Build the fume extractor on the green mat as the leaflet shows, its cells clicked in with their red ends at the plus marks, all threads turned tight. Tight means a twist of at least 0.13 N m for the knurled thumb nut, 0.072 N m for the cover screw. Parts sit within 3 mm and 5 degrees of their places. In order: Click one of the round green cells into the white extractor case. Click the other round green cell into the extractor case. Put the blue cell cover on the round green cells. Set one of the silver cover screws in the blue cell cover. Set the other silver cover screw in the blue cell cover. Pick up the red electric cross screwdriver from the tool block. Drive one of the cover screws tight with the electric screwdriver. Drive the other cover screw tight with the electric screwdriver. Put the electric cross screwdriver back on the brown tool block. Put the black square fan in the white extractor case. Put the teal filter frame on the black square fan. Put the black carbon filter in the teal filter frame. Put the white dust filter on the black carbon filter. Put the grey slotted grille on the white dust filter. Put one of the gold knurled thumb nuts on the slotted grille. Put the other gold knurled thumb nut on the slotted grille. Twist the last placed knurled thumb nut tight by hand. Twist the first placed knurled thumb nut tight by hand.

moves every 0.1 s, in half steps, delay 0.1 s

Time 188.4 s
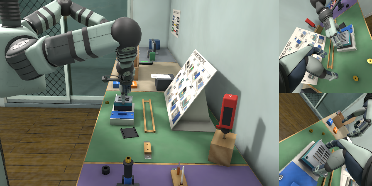C521 R485607498501600500501500600076t512496604i520584605m505584605r491536547e490523413 L485588535500600499432500573063t513499605i520424605m505423605r492466555e405510562

Lt500489500i500510500m500510500
Rt500499500m500501500 Lt500489500i500511500m500511500
Rt500499500i500501500 Lt500499500i500501500m500501500
Rt500497500i500503500m500503500 Lt500496500i500502500m500503500r500500499
Rt501494499i500505499m500504500r500499502 Lt500501500i500502500r500500501
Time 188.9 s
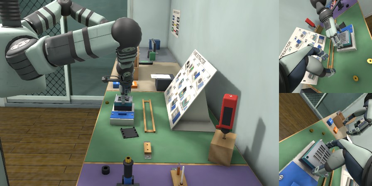C521 R485607498501600500501500600081t512492604i520587604m505586605r491536547e490523413 L485588535500600499432500573043t513489605i520433605m505433606r492466555e405510562

Rt501496499r500498505 Lt500496500i500505500m500505500
Ri500501500r500498507 Lt500499500i500501500m500501500r500500501
Rt500501500r500499505 Lt500495499i500502499m500502499r500500499
Rr500500504 Lt500499500i500502500m500502500r500500499
Li500501500m500501500
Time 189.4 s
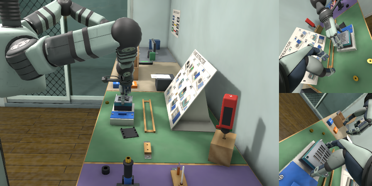C521 R485607498501600500501500600081t513490603i520590604m505589605r492534555e490523413 L485588535500600499432500573035t513485604i520438605m505438605r492466555e405510562

Lt500496500i500502500m500503500
Lt500499500i500501500m500501500
Lt500497500i500501500m500502500
R498494500 L496502500t500501500m501499500
R500476496 L489520507500504500500i500499500
R498456486500502500500e493484475 L480542516500508500500t500501500m500499500
R503450455500508500500 L471562526500514500500e502538520
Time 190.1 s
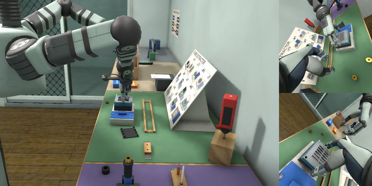C521 R485603497501600500502500600081t513490603i520590604m505590605r492534555e489521411 L483593536500600499434500575033t513483604i520438605m506438605r492466555e405512563

R507454425500514500500 L467572530500516500500e505546522
R511464402500518500500 L471580526500516500500e510550517
R512472394500518500500 L476580521500514500500e512550513
R511480392498518502500 L482570514
R510486396498518502500 L489552509502504500500
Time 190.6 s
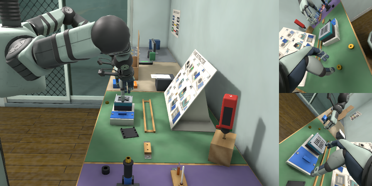C521 R488594473501600500517500599081t513490603i520590604m505590605r492534555e480522383 L477613542499600499443500582033t513483605i520438605m505438605r492466555e406524568

R508492412498516500500 L493528505
R506496431498512500500
R504498461
R501498488500502500500
R498498500
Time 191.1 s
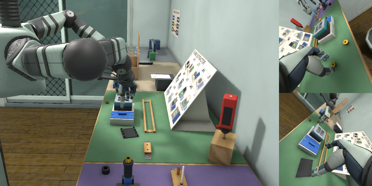C521 R490593458500600500525500597081t513490603i520590604m505590605r492534555e472530369 L476616543499600500444499583033t513483605i520438605m505438605r492466555e407525568

hold
hold
hold
L500512498500502498500
L500526500
